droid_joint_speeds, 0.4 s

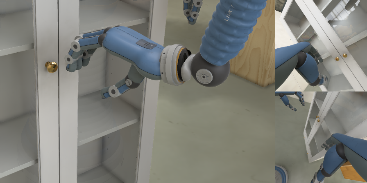R joints 169 -9 -15 145 -94 16 87, 422 -323 1180, -21 0 -98, 98 0 -21, 154, tips 26 -17 196, 37 167 198, 7 168 200, -22 168 194. L joints 124 6 13 113 -23 62 -9, 783 74 1121, 60 -29 -74, -66 34 -67, 69, tips 27 -27 198, 37 -121 200, 7 -123 199, -22 -124 194. Torso joints 406. Camera 706 1098 1618, -3 -89 -46, -100 -1 7

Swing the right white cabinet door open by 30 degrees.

[0.00, 0.00, 0.00, 0.00, 0.00, 0.00, 0.00, 0.00, 0.000, 0.000, 0.000, 0.000, 0.000, 0.000, 0.000, 0.000, 0.000, 0.000, 0.000, 0.000, -0.47, -0.06, 0.00, -0.35, -0.47, 0.63, -0.12, 0.55, 0.000, 0.014, 0.003, 0.000, -0.012, 0.002, 0.000, -0.005, 0.001, 0.000, 0.000, 0.000, 0.000]
